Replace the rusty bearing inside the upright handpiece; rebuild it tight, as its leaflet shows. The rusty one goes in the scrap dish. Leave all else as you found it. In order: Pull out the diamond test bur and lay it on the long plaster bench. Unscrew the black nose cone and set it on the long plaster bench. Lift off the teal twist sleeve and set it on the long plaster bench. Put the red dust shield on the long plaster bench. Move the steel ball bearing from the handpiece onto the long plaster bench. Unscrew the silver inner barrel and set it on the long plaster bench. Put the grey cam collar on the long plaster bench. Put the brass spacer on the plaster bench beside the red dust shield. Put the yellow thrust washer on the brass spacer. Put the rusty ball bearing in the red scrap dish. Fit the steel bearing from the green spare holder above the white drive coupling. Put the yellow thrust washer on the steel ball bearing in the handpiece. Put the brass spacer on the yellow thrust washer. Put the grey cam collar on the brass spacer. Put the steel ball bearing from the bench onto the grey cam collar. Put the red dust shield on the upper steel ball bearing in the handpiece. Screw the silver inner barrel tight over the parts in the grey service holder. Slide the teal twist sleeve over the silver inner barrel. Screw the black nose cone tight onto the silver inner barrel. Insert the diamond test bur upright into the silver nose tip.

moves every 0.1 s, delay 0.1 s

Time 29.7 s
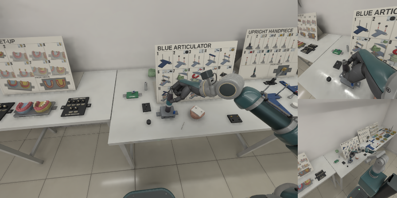C549 R523600335434573481473501596008t515532624i516566625m507544571r490540563l479540556e615584260 E494549

R498500504500472500500m500500497r500500497l500500498
R497499504500470500500
R498499504500469500500t503545474m500500497r500501497l500500498
R498498503500468500500
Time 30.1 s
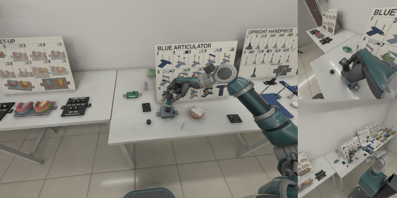C549 R523600336447573457437501578007t520531624i515564624m507544568r490540560l479540554e608591271 E494549

R497498503500469500500i510455473m500500497r500501498l500501498
R497498503500472499500
R498498502500483499500m500501498r500501498
hold
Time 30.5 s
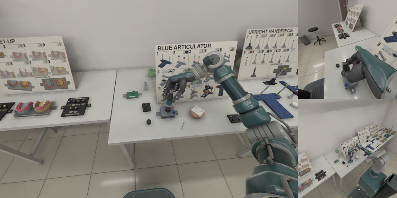C549 R523600336469573439411501546008t519531624i515564624m507544564r490541558l478541552e595594286 E494549

R500499501500499500500t502546473m500501498r500501499l500501499
hold
Rr499501499
Rt500536483i507463483r500501499
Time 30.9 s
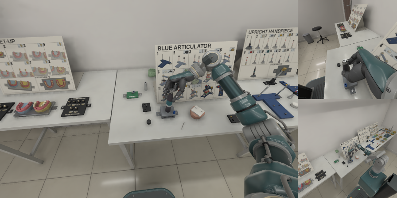C549 R523600336470573438410500544008t518532624i515565624m507545562r490542557l478541551e594594288 E494549

R499498501t500513496i502486496r500501500
R500497501501502499500t500499500i500501500m500500501r500499501
R501494499505513496500t501499500
R502490497509526493500t501500499i500502499r500499500
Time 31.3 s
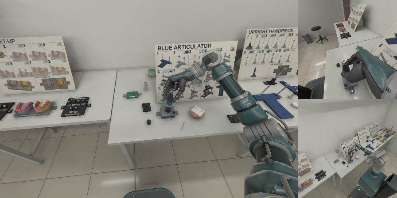C549 R523600335467575442414501551013t517527625i515566625m507545563r490542557l478542551e596593285 E494549

R502487494510538491500t501500499i500503500
R501487493509545490500t500495499i500506500m500499501r500500501l500499501
R499488493508546490500t498490500i500509501m500499505r500499502l501498503
R497490494505544490500i500507501m500500506r500499506l501498505e512486489
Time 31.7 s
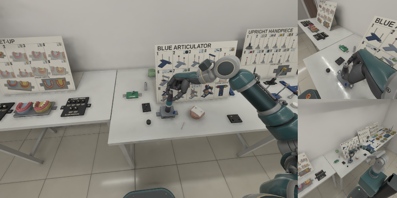C549 R523595335456586474452502588016t518526624i515570624m507545564r490541557l478541551e608587273 E494549

R496491495502543489500t498495501i500503501m500500506l501499503e496499511
R497490497500545489500i500499500m499500506l500500502e477507534
R497489498499546488500t499500500i500499500r500500502l500500502e462507552
R497491498499539490500m500499503r500500502
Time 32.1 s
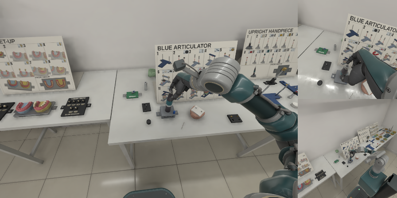C549 R523591335465594507523502597025t516519625i515574625m506544572r490540563l478539556e603585283 E494549

R497493499498528493500m500500502r500500502e467496539
R497495498497521494500r500500502l500500502e484472529
R497496498496519495500m500500501r500500502e496445523
R498496499496519495500e500432518
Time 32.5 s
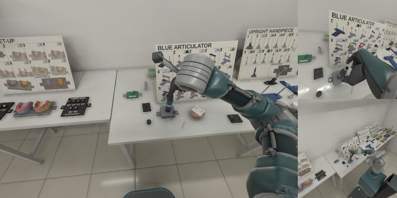C549 R522589335476596514553500585025t515519624i515575625m506544574r490540565l478539558e595580294 E494549

R499496499496519496500l501500501e495434514
R498495499496522496500
R498494500494526495500e477434513
R498494501493528495500e472436510
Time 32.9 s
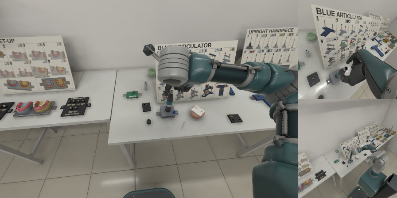C549 R522587335487598515577501564025t515519624i515575625m506543574r490540566l479539559e591553302 E494549

R499492500493530496500e470445506
R499491500491530496500e469455504
R499489501489529496500e469462502
R499492501491519497500e480478501
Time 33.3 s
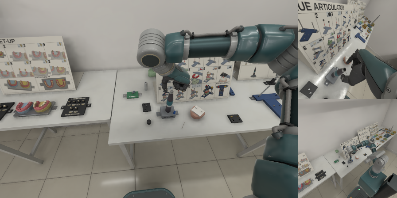C549 R523584335498600506597500525025t515519624i515575625m506543574r490540566l479539559e579529305 E494549

R499497500496507499500e492493501
hold
R499500498
hold
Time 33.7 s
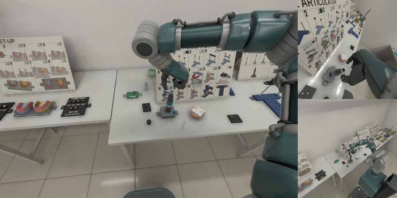C549 R523583335500600500599500513025t515519624i515575625m506543574r490540566l479539559e573523305 E494549

Rt500498501i500504501m500500503
Rt499489502i501513502m499501518
Rt500478501i504523501m498519540
Rt500473498i507525498m499550546
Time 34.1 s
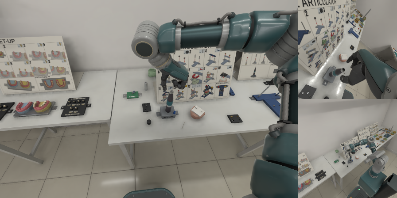C549 R523583335500600500599500513042t515509626i516588627m505545594r490540566l479539559e573523305 E494549

Rt500479497i506517497m499560532
Ri505509497m502539511
Rm502522501
Ri502504499
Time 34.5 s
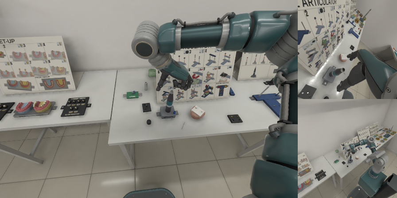C549 R523583335500600500599500513096t515488623i523602626m505599626r490540566l479539559e573523305 E494549

Rt500502501i501500500m500497500
R499503499t500507501i500494500m500489499
R499507499500500499500t500511501i500489500e497497500
R499510498t500514501m500490500e495496500
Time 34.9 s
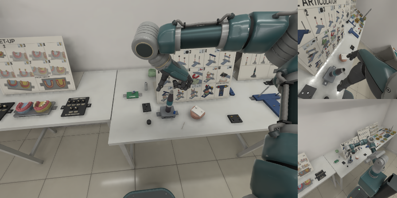C549 R523584335500600500599500513091t515491624i523598626m506597625r490540566l479539559e573523305 E494549

R499511498500500499500i500491499m500488500e495496500
R499512499500500498500i500489500m500488500e495497501
R499512499t500503498i500488500m500488500e494499502
R499512499501500499500t500508499i500488500m500488500e494498501
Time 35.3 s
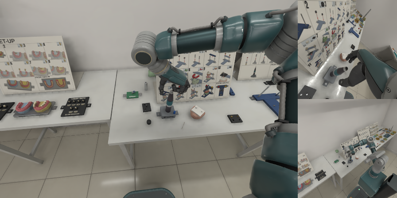C549 R523590335503600500599497513063t515504625i523583625m506582625r490540566l479539559e570521306 E494549

R499512498501500499500t500510500i500488500m500488500e494497501
R499512498500500498500t500512500i500488500m500489500e493498502
R498512498t500511500i500495500m500495500e493498502
R499510499500500499500t500511500i500495500m500496500e494497501
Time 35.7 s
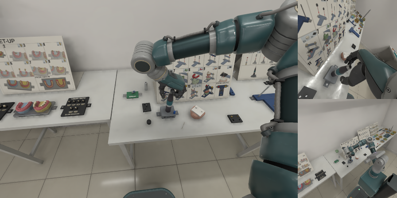C549 R523595335504600500599496513039t515515624i523570625m506569625r490540566l479539559e568520306 E494549

R499506499t500507500i500499500m500499500e495496500
R499503499t501502499i500496499m500496499e497498500
Rt500501500i500499500m500499500
Rt500501500
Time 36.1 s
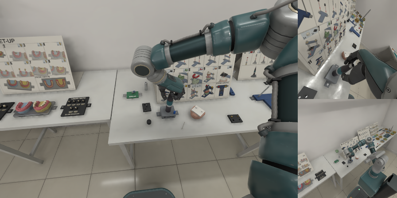C549 R523597335505600500599495513028t515523624i523567625m506566625r490540566l479539559e566519306 E494549

Rt500508499i500498500m500498499r500500499l500500499
Rt500503500i500497500m500496500r499500500l500500501
Rt500504500i500495500m500496500
Rt500502501i500496500m500497501r500500501l500500501
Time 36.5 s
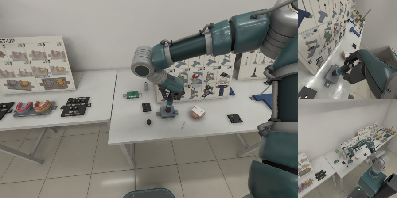C549 R523597335505600501599495513022t515527624i523565625m506564625r490540566l479539559e566519306 E494549

Rt500503500i500495500m500502500
Rt500502500i500499500m500499500
Rt501508498i499496499m500496498r500500498l500500498
Rt501514496i499493497m500492497r500500497
Rt501511497i499494498m500494498l501500497
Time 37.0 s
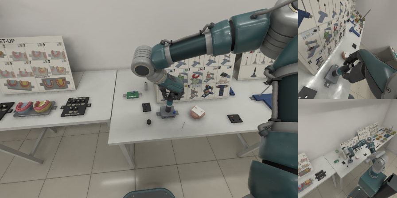C549 R523597335505600501599495513018t515529624i524563626m506563625r490540565l478539558e566519306 E494549

Rt501512497i499492498m500494498r500500497l501501497
Rr500500497
Rm500494498r500500497l501500498
Rt501513497r500500497l500500498
Rt501513496m500493498l500500498
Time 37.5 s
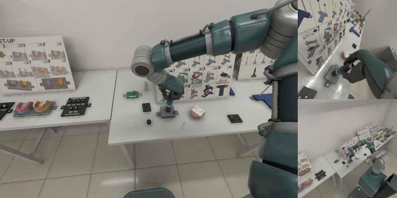C549 R523597335505600501599495513017t515530624i524563626m506562625r490540561l479540555e566519306 E494549

Rt501514496i499492497r500501497l500500498
R499500499500498500500i499491497l500501498
R499500499500489500500t501516495i498490497m499492497r500501498
R499500499500476500500r500501498
R499500499501462500500l500501499
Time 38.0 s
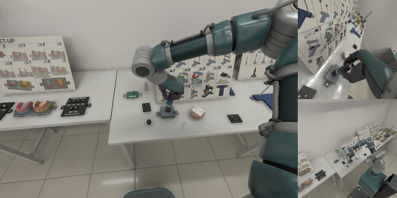C549 R523597335505600501598495520017t515530624i524562625m507562625r490541558l479541552e567518306 E494549

R499500498501452500500t502516495r499501499e531496483
R499500498500448500500
R499500499500446500500e549507472
R499500498500446500500r500501499e557520468
